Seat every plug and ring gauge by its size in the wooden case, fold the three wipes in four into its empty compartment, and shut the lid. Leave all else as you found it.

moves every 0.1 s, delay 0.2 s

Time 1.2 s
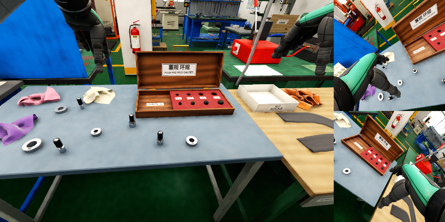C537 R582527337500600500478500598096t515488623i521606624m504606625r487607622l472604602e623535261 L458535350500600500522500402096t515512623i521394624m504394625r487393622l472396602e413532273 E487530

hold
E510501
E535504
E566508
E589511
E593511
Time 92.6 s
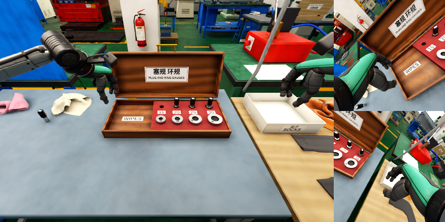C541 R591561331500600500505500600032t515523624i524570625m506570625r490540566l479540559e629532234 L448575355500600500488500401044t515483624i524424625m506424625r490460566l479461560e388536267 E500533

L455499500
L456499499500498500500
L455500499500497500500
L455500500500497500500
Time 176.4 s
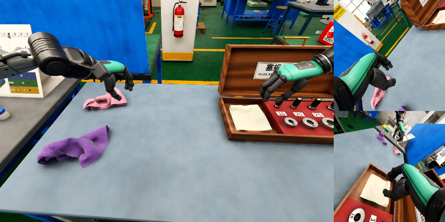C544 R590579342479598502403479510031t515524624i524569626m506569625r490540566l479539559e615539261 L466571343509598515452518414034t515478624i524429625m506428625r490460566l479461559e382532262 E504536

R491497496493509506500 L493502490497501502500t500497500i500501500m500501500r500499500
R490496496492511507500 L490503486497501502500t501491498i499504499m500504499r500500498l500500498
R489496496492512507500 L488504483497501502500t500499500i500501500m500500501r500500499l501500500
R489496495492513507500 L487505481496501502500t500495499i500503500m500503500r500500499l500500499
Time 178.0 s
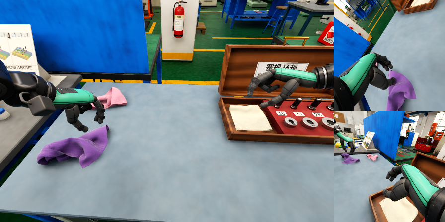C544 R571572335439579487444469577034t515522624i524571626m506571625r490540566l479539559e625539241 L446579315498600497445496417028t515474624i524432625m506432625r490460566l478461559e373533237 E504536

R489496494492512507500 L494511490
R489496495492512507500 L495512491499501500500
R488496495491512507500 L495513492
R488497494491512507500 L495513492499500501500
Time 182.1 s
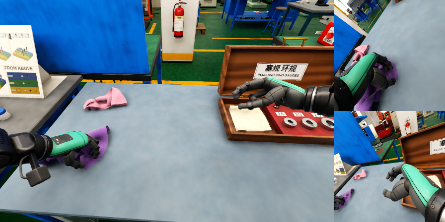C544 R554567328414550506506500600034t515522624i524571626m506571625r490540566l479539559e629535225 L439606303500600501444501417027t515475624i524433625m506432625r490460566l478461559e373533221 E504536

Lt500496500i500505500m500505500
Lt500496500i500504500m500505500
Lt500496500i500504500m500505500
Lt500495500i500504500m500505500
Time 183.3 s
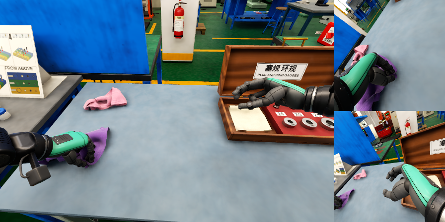C544 R554567328414550506506500600034t515522624i524571626m506571625r490540566l479539559e629535225 L438606303499600500444500417002t515467626i524449626m507450626r490460566l478461559e373533221 E504536

Lt500487498
hold
Lt501485495i499504498m499505497r500500499
Lt502479492i497507497m499508495r500500497l501500497
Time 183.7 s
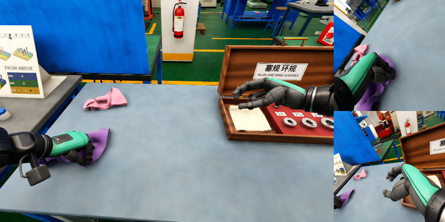C544 R554567328414550506506500600034t515522624i524571626m506571625r490540566l479539559e629535225 L438606303499600500444499417000t514464627i524452625m507452627r490460566l478461559e373533221 E504536

Lt503475490i496509496m498510494
Lr500500497
Lr500500497l501500498
Li498509496l501500498
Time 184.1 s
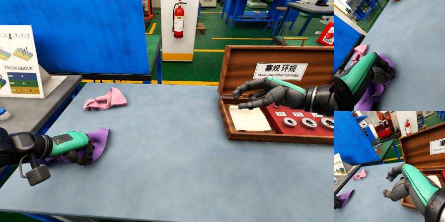C544 R554567328414550506506500600034t515522624i524571626m506571625r490540566l479539559e629535225 L438606303499600500444500417000t514463626i523453625m504453625r490460563l479461557e373533221 E504536

Lr500500497l500500498
Ll500500498
Lr500499497l500500498
Ll500499498
L499504502
L499501503r499499499l500499499
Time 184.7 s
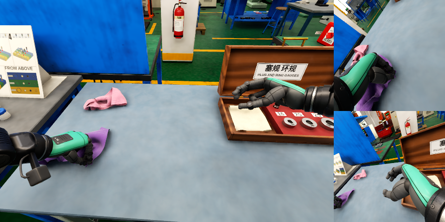C544 R554567328414550506506500600034t515522624i524571626m506571625r490540566l479539559e629535225 L438606303499600500444500417000t514462625i524453624m502453625r490460559l479461553e373533221 E504536

L500496504499499500500l500499499
L501491505r500499499
L501487506499500500500r500499499l500499499
L501486506r500499499
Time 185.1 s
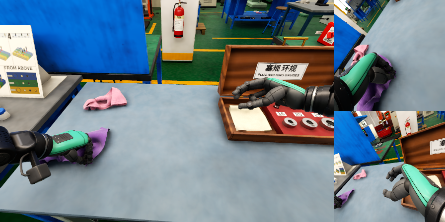C544 R554567328414550506506500600034t515522624i524571626m506571625r490540566l479539559e629535224 L439605303499600499444499417000t514462625i524453624m502453625r490459557l478459552e373533221 E504536

L502487505499500500500
L502489504
L501492503r500499500
L500495502
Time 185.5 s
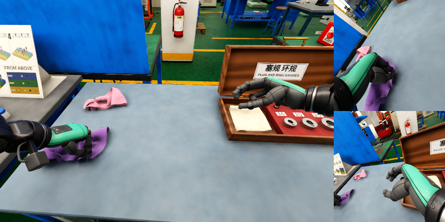C544 R554567328414550506506500600034t515522624i524571626m506571625r490540566l479539559e629535224 L439600306499600498444497417000t514462625i524453625m502453625r490458556l478458551e373533223 E504536

hold
hold
hold
L501499501
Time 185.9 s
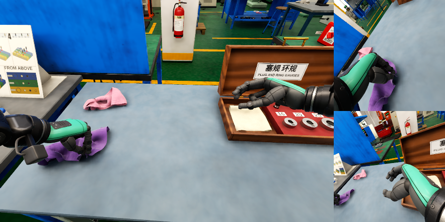C544 R554567328414550506506500600034t515522624i524571626m506571625r490540566l479539559e629535224 L439598307499600497445497417000t514462625i524453625m502453625r490457556l478458551e373533224 E504536

L502496502
L504492504
L506488507
L509484510500501500500
L511480512
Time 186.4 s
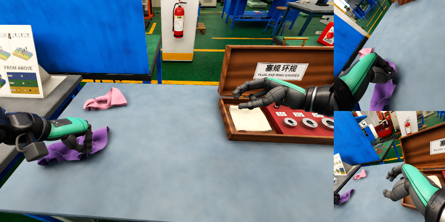C544 R554567328414550506506500600034t515522624i524571626m506571625r490540566l479539559e629535224 L440596308499600497445497417000t514462625i524453625m502453625r490457556l478458551e373533225 E504536

L512477513501501500500
L513475514
L514474515501501500500
L514473515501501499500
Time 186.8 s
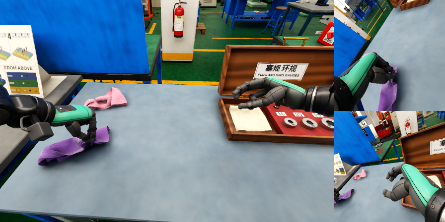C544 R554567328414550506506500600034t515522624i524571626m506571625r490540566l479539559e629535224 L445588312499600498443498418000t514462625i524453625m502453625r490457556l478458551e373533232 E504536

L515473515501502499500
L516473514502502499500
L517472513502501499500
L519471511502501499500
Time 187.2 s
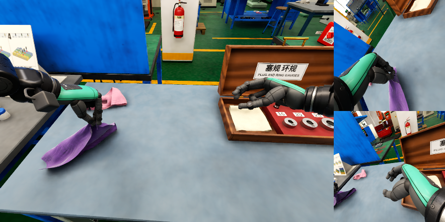C544 R554567328414550506506500600034t515522624i524571626m506571625r490540566l479539559e629535224 L451576319500600499442499419000t514462625i524453625m502453625r490457556l478458551e375532242 E504536

L520471510502501498500
L521470510503501498500e509490522
L522470509503501498500e509487520
L522470509503501498500
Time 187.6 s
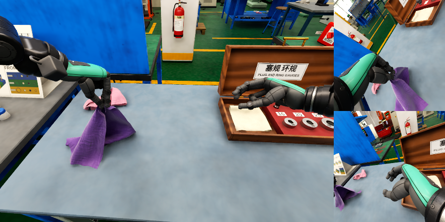C544 R554567328414550506506500600034t515522624i524571626m506571625r490540566l479539559e629535224 L459564324502600502440503420000t514462625i524453625m502453625r490457556l478458551e378530252 E504536

L522470509503502497500
L521470509503502497500
L521471508503501498500
L521473507503501498500
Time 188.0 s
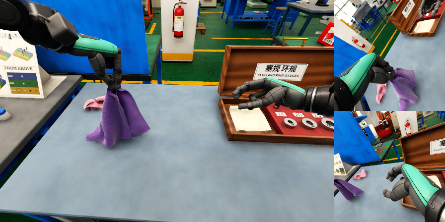C544 R554567328414550506506500600034t515522624i524571626m506571625r490540566l479539559e629535224 L469551329505600506439508421000t514462625i524453625m502453625r490457556l478458551e382526261 E504536

L521476506503501498500
L520478505503500498500
L519481504503500498500
L518483503503500498500
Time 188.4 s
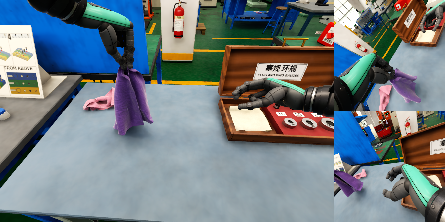C544 R554567328414550506506500600034t515522624i524571626m506571625r490540566l479539559e629535224 L478539332508599510438513423000t514462625i524453625m502453625r490457556l478458551e388521269 E504536

L517485502502500498500e510490508
L517487501502500498500
L517488501503500498500
L516489501503500498500
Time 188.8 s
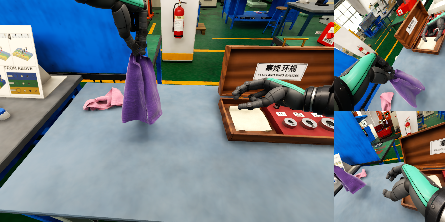C544 R554567328414550506506500600034t515522624i524571626m506571625r490540566l479539559e629535224 L486531334511599514438517423000t514462625i524453625m502453625r490457556l478458551e393517274 E504536

L514490501502500498500
L513492500502500498500
L512494499502500498500
L510496499
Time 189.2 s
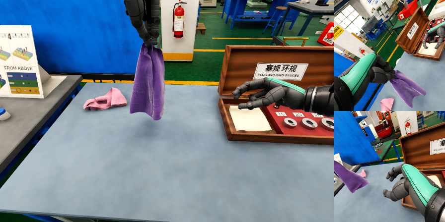C544 R554567328414550506506500600034t515522624i524571626m506571625r490540566l479539559e629535224 L493527334513598517439522424000t514462625i524453625m502453625r490457556l478458551e397515278 E504536

L507497499501500499500
L505498499501500499500
L504499499
hold
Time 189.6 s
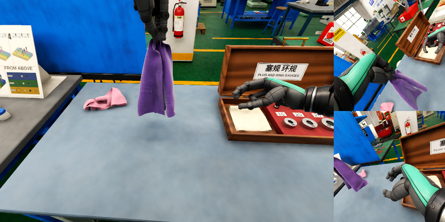C544 R554567328414550506506500600034t515522624i524571626m506571625r490540566l479539559e629535224 L498525334515597519439524424000t514462625i524453625m502453625r490457556l478458551e400514279 E504536

hold
hold
L500499500
hold
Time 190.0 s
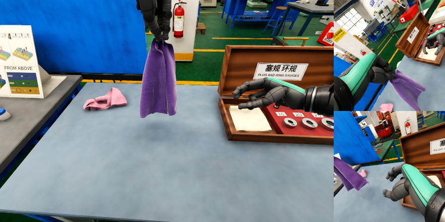C544 R554567328414550506506500600034t515522624i524571626m506571625r490540566l479539559e629535224 L499525334516597519439525425000t514462625i524453625m502453625r490457556l478458551e400514280 E504536

hold
L500500500
hold
hold
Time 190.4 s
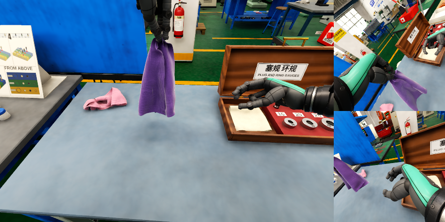C544 R554567328414550506506500600034t515522624i524571626m506571625r490540566l479539559e629535224 L499524334516597519439525425000t514462625i524453625m502453625r490457556l478458551e400514280 E504536

hold
hold
hold
hold
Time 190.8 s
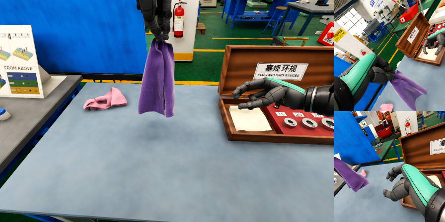C544 R554567328414550506506500600034t515522624i524571626m506571625r490540566l479539559e629535224 L499524334516597519439525425000t514462625i524453625m502453625r490457556l478458551e401514280 E504536

hold
hold
hold
hold
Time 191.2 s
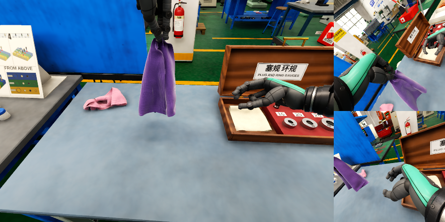C544 R554567328414550506506500600034t515522624i524571626m506571625r490540566l479539559e629535224 L499524334516597519439525425000t514462625i524453625m502453625r490457556l478458551e401514280 E504536

hold
hold
R499500500 L500500500500502500500
R497500501 L500500500500504500500
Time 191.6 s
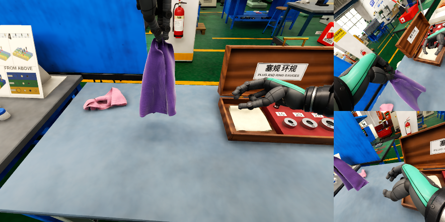C544 R554567328414550506506500600034t515522624i524571626m506571625r490540566l479539559e629535224 L499524334516597519439525425000t514462625i524453625m502453625r490457556l478458551e401514280 E504536

R496500502500499501500 L500499500500505500500
R495500502500498501500 L499499500500506500500
R495501502499498501500 L499500500500508500500
R494501502499498502500 L500500500500509500500
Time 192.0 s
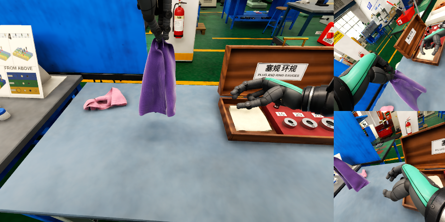C544 R553567328413549505505500600034t515522624i524571626m506571625r490540566l479539559e629536225 L499524334517597519435525428000t514462625i524453624m502453625r490457556l478458551e400514280 E504536

R493501502500498502500 L500499500500510499500
R493501503500498502500 L500499500500511499500e498504499
R493501503500497502500 L499500500500512500500
R492501503500497502500 L499500500500512500500
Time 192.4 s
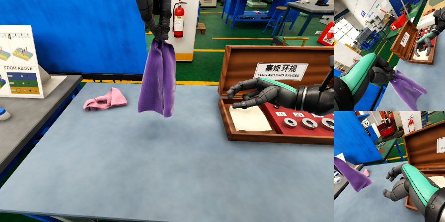C544 R550568329412547502502501600034t515522624i524571626m506571625r490540566l479539559e629537228 L499524334520597516426526438000t514462625i524453624m502453625r490457556l478458551e399517280 E504536

R491501504500497502500 L500500500500513500500
R490501504500497502500 L500499500500514500500
R491502504500497502500 L500499500500514500500
R491502504500496502500 L500499501500514500500
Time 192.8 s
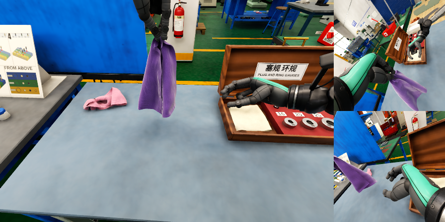C544 R546568331411545497497501600034t515522624i524571626m506571625r490540566l479539559e628538232 L499524334522597512415525454000t514462625i524453624m502453625r490457556l478458551e400519281 E504536

R490502504500496503500 L499500500500514500500
R490501504500497503500 L500500500500515500500
R490501504500497503500 L500500501500515500500
R490502504500497502500 L500499500499515500500e510501507
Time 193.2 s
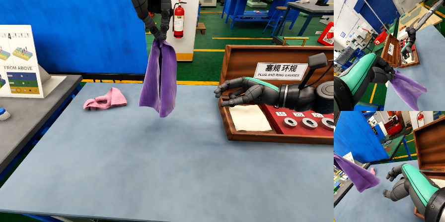C544 R542569332409541492492501600034t515522624i524571626m506571625r490540566l479539559e627541237 L499524334524597507407525473000t513461625i524453624m502453625r490457556l478458551e402521283 E504536

R490502503499497502500 L499499500499514500500
R491501504500497503500 L500499500500514500500
R491502504500496503500 L500500500500514500500
R491502504500496502500 L500500501500514500500
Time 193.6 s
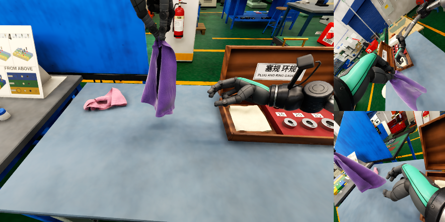C544 R538570334408538488487501599034t515522624i524571626m506571625r490540566l479539559e625543241 L499524334525597501404525494000t513461625i524454624m502453625r490457556l478458551e406523287 E504536

R491501504500497502500 L500500501500513500500
R491501503500498502500 L500499500500512500500
R492501502500498502500 L500499500500512500500
R493501502500497502500e495510507 L500500499500511500500
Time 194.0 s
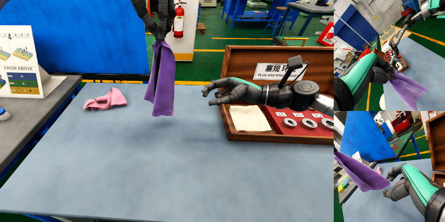C544 R533571336408534483482501598034t515522624i524571626m506571625r490540566l479539559e622547247 L499524334525597495405526516000t513461625i524454624m502453625r490457556l478458551e414524291 E504536

R493501503500497502500e495511507 L500500500500510500500
R493501503e495509506 L500499500500509500500
R495500503500499501500 L500499500500508500500
R495501501500498501500 L500499500500507500500
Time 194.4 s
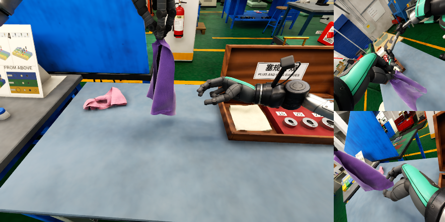C544 R531571336408532479478500598034t515522624i524571626m506571625r490540566l479539559e621550249 L499524334525597492408526529000t513461625i524454624m502453625r490457556l478458551e418524293 E504536

R496500501500498501500 L500500500500506500500
R497500501 L500499500500504500500
L500500500500502501500
hold
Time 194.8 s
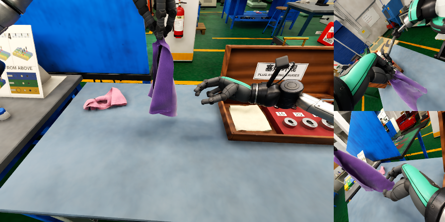C544 R529571337408531477476500597034t515522624i524571626m506571625r490540566l479539559e619552251 L499524334524597489411526538000t513461625i524454624m502453625r490457556l478458551e422523294 E504536

hold
hold
hold
hold
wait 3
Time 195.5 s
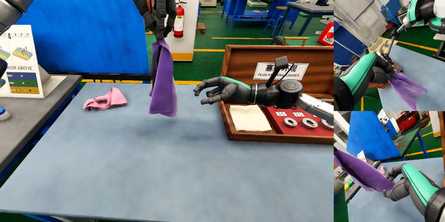C544 R529571337408531477476500597034t515522624i524571626m506571625r490540566l479539559e619552251 L499524334523597489411525539000t513461625i524454624m502453625r490457556l478458551e423523295 E504536

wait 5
R498500499t500503500i500496500m500497500
R495499497i500497500m500499500
R490499494t501508499i499495499m500496499r500500498l500500498
R486499491t501500500i500498500m500499500r499500500l500499500
R484499489500499501500t500504499i500497499m500497499r500500499l501500500
R483499489t499498500i500501500m500499500r500500501l500500501
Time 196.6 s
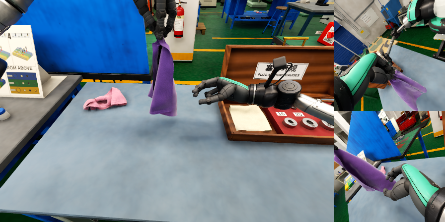C544 R526571336408531477476500597027t515526624i524567625m506569625r490540566l479539559e619552251 L499524334523597489411525539000t513461625i524454624m502453625r490457556l478458551e423523294 E504536

R482499489
R482499488t500498501m500500501
R483499489
R485500491 L500499499
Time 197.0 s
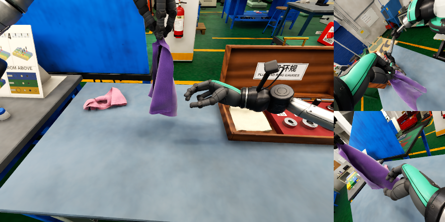C544 R519571331408530476475500597025t515527624i524567625m506567625r490540566l479539559e619552251 L499524334523597489411525539000t513461625i524454624m502453625r490457556l478458551e423523295 E504536

R487501494
R488502495
R489503496
R491502497
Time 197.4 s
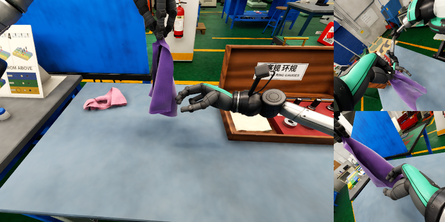C544 R512571328408530476475500597026t515526624i524567625m506567625r490540566l478539559e618552252 L499524334523597489411525539000t513461625i524454624m502453625r490457556l478458551e423523295 E504536

R491503497
R490503497
R491503498
R492502498
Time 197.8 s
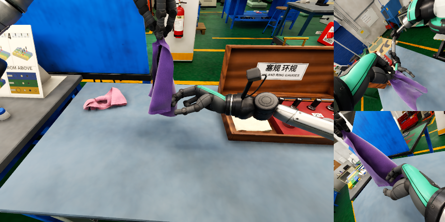C544 R508572326408530476475500597026t515526624i524567625m506567625r490540566l478539559e617552254 L499524334523597489411525539000t513461625i524454624m502453625r490457556l478458551e423523294 E504536

R494502498
R496501499
R498500499
hold
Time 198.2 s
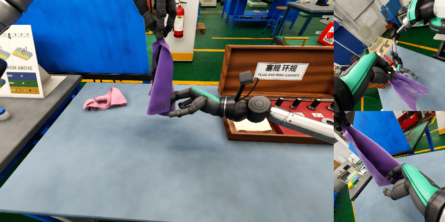C544 R504573325408530476475500597026t515526624i524567625m506567625r490540566l478539559e616553256 L499524334523597489411525539000t513461625i524454624m502453625r490457556l478458551e423523294 E504536

hold
hold
hold
hold
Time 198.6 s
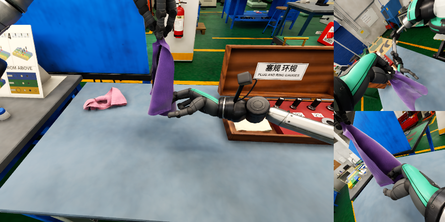C544 R504574325408530476475500597026t515526624i524567625m506567625r490540566l478539559e616553256 L499524334523597489411525539000t513461625i524454624m502453625r490457556l478458551e423523294 E504536

hold
R499500500
hold
R498500499
R497501499
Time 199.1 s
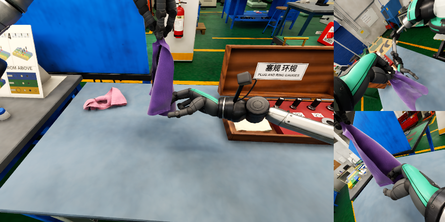C544 R504574325408530476475500597026t515526624i524567625m506567625r490540566l478539559e616553256 L499524334523597489411525539000t513461625i524454624m502453625r490457556l478458551e423523295 E504536

R497501499
R498500499
hold
hold
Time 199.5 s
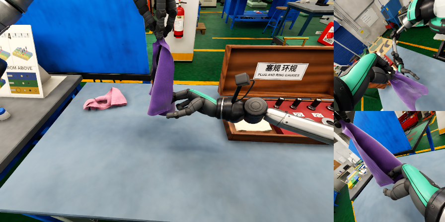C544 R503574325408530476475500597026t515526624i524567625m506567625r490540566l478539559e615553257 L499524334523597489411525539000t513461625i524454624m502453625r490457556l478458551e423523294 E504536

hold
Rt500504500i500498500m500496500
Rt500506500i500496500m500495500
Ri500496500m500495500
Rt500505500i500496500m500495500
Rt500504500i500496500m500495500
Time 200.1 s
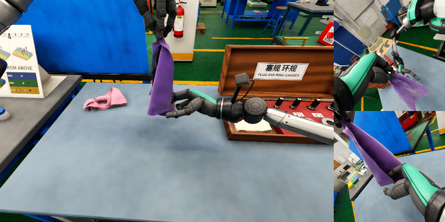C544 R502574325408530476475500597020t515529625i524565625m506564625r490540566l478539559e615553257 L499524334523597489411525539000t513461625i524454624m502453625r490457556l478458551e423523294 E504536

Rt500505500i500496500m500495500
Rt500505500i500496500m500494500
Rt500505500i500495500m500494500
Rt500505500i500495500m500494500
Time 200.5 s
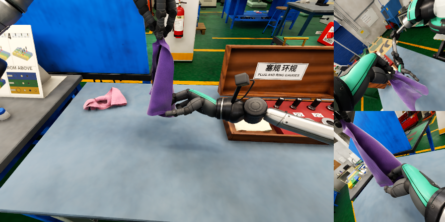C544 R502574325408530476475500597009t515535625i524560625m506558626r490540566l478539559e615553257 L499524334523597489411525539000t513461625i524454624m502453625r490457556l478458551e423523294 E504536

Rt500505500i500495500m500494500
Rt500506500i500495500m500494500
Rt500507500i500495500m500495499
Rt500506499i500494499
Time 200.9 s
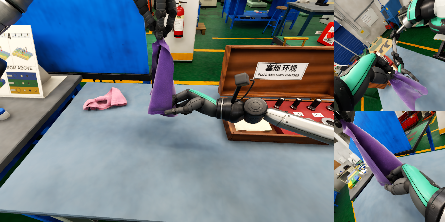C544 R502574325408530476475500597000t515540625i524554626m506551626r490540566l478539559e615553257 L499524334523597489411525539000t513461625i524454624m502453625r490457556l478458551e423523294 E504536

Rt500508498i499496499m499494497
Rt500517495i498492497m499491495r500500498l501500499
Rt501523492i497490496m498489493r500500497l501500497
Rt502525491i497489496m498488493r500500497
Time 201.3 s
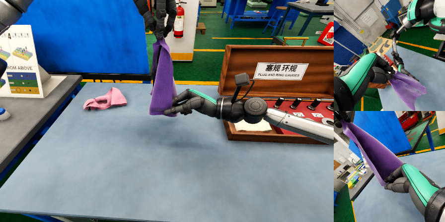C544 R502574325408530476475500597000t516540626i525551626m507550627r490540566l478539559e615553257 L499524334523597489411525539000t513461625i524454624m502453625r490457556l478458551e423523294 E504536

Rr500500497l501500497
Ri496491496r500500497
Rr500500497l500500498
R500499500500500499500r500500497l500500498
